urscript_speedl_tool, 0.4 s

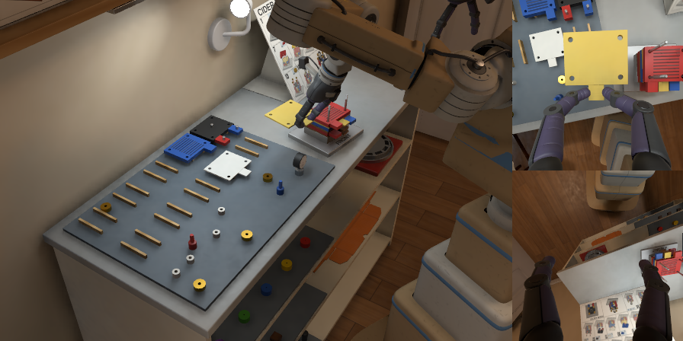R 504 605 1319, 0 100 0, -86 0 -52, 126, tips 0 -74 146, 0 74 147. L 121 724 1111, -27 93 26, 69 0 72, 16, tips 0 15 145, 0 -18 146. Base. Camera 871, 0 62 78, 100 0 0

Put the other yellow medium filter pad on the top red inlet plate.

speedl(in_tool([0.001, -0.002, 0.000, 0.00, 0.00, 0.00]), a=5) # right
rq_move(0) # right
set_thumb([0.000, 0.000, 0.000]) # right
set_index([0.000, 0.000, 0.000]) # right
speedl(in_tool([-0.001, 0.003, -0.002, 0.01, 0.00, 0.00]), a=5) # left
rq_move(251) # left
set_thumb([0.000, 0.000, 0.000]) # left
set_index([0.000, 0.000, 0.000]) # left
set_base([0.044, -0.196, 0.001])
